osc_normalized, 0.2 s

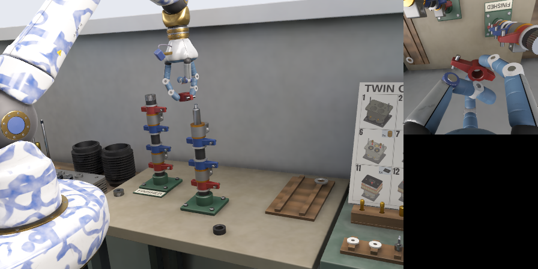R 590 122 1054, -3 -7 -100, 33 94 -8, 35, tips 0 28 102, 22 11 149, -21 11 149. Base. Camera -173 -727 1268, 66 69 -28, 70 -71 -9

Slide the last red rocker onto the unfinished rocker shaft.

[-0.105, -0.205, 0.104, 0.077, -0.020, 0.200, 0.72, 0.000, 0.000, 0.000, 0.000, 0.000, 0.000, 0.000, 0.000, 0.000, 0.000, 0.000, 0.000]
